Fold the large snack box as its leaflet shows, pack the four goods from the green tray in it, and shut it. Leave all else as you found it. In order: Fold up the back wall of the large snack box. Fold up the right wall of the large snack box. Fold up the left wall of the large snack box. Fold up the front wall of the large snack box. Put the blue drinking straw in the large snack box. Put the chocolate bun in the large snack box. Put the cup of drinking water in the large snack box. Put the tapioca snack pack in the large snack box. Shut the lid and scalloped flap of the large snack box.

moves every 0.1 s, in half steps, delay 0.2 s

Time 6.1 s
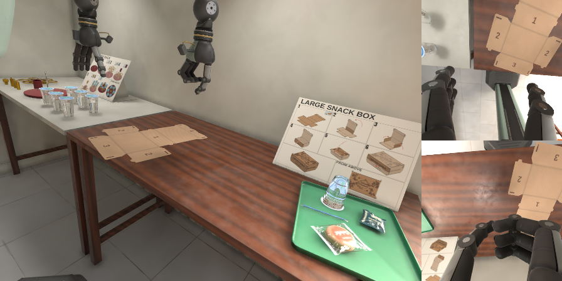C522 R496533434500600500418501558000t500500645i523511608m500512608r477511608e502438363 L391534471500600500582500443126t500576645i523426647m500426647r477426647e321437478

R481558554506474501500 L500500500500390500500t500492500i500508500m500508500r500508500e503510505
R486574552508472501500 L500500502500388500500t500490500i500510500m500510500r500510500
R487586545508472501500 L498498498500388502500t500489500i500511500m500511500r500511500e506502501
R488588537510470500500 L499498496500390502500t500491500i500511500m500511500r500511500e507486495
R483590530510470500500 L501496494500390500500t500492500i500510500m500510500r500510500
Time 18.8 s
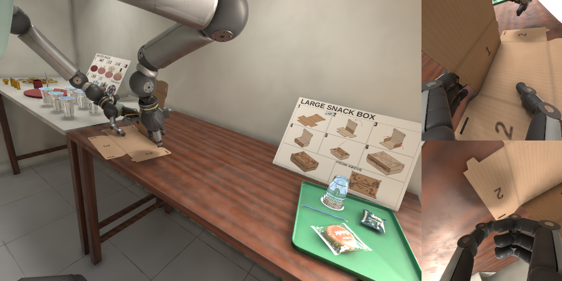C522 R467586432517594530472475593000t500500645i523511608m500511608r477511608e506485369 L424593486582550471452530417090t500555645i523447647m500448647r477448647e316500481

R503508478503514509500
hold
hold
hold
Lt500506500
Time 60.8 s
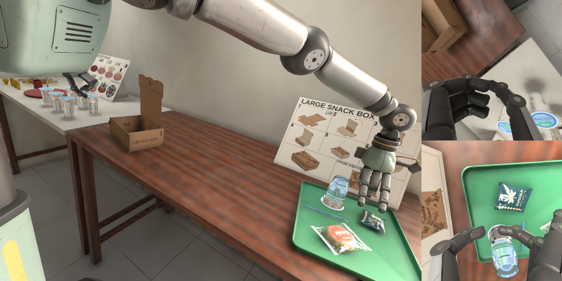C522 R629584384497600495456494411019t500481629i523603629m500518630r477600632e553494376 L369565496529595511405530491000t500500645i523489608m500489608r477489608e296469441

R462446445
R454440448
R448434443
R458452459498532498500
R480478483496576497500
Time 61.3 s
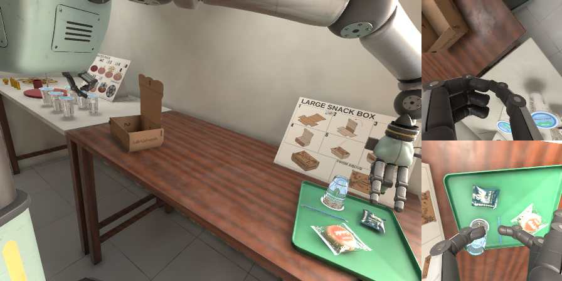C522 R619570369497600495455495411019t500481629i523603629m500518630r477600632e557476343 L369565495529595511405530491000t500500645i523489608m500489608r477489608e296469440

R496496499497604495500
R500500502497610495500
R498500498497610495500
R497498495497610493500
R497496495497610493500
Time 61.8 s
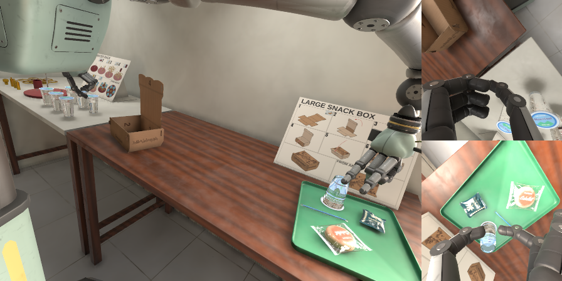C522 R617567367497600494402496478019t500481629i523603629m500518630r477600632e557476339 L369565496529595511405530491000t500500645i523489608m500489608r477489608e296469441

R497496495499612494500
R498498500499612494500
R498498500497610493500
R489500502499586496500
R479504503505554497500
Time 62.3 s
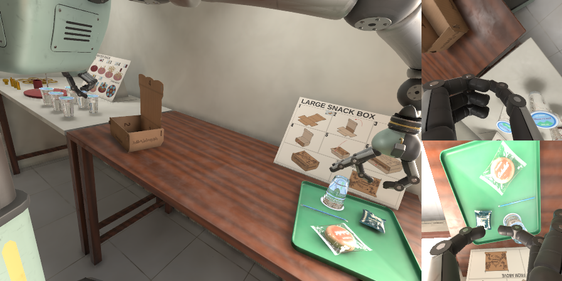C522 R617567367498600495431502573019t500481629i523603629m500518630r477600632e557476338 L369565496529595511405530491000t500500645i523489608m500489608r477489608e296469441

R475508504507534497500e492510462 Le501500504
R473508506509530497500
R472508510510532500500
R472510512510532502500
R469512515510532502500
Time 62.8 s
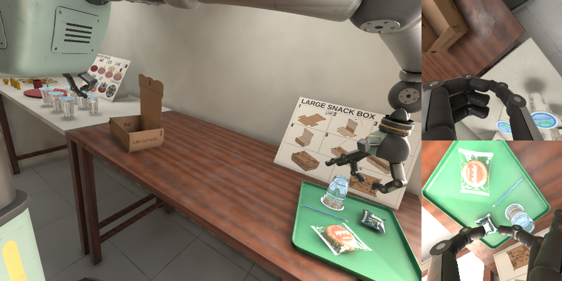C522 R611570369499600501465499594019t500481629i523603629m500518630r477600632e555477329 L369565495529595511405530491000t500500645i523489608m500489608r477489608e296469441

R465512515508532501500
R463516516508534501500
R461520518508532501500
R459526516506532499500
R459534516506534499500
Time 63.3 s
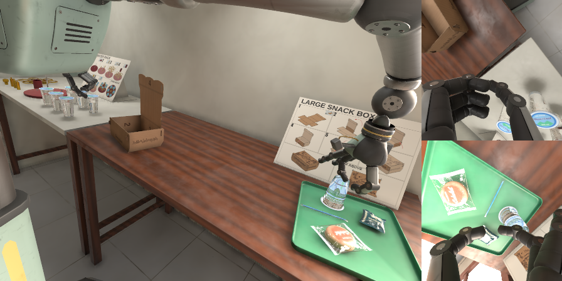C522 R602575374499600508495492600019t500481629i523603629m500518630r477600632e552479321 L369565496529595511405530491000t500500645i523489608m500489608r477489608e296469441

R468542509504530499500
R479548505504526499500
R488536500504518501500
R494514499
hold
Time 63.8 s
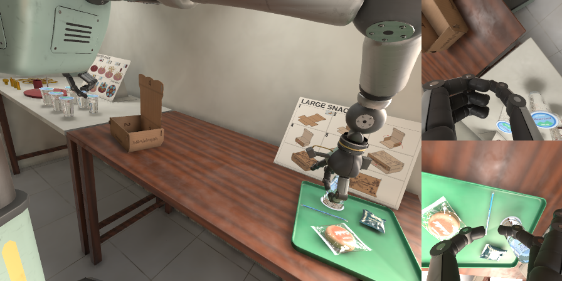C522 R595586377503599512520488597019t500481629i523603629m500518630r477600632e550481318 L369565496529595511405530491000t500500645i523489608m500489608r477489608e296469441

hold
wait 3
R500498500
hold
hold
R489518504
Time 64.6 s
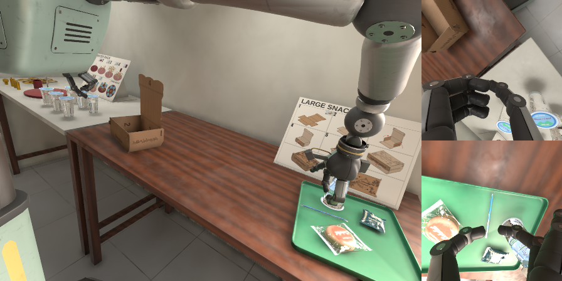C522 R595586377502599512520488597019t500481629i523603629m500518630r477600632e550481318 L369565496529595511405530491000t500500645i523489608m500489608r477489608e296469441

R480538509
R482550509e511488530
R489550504e516484539
R494542501e514488537
R496532497e510492528
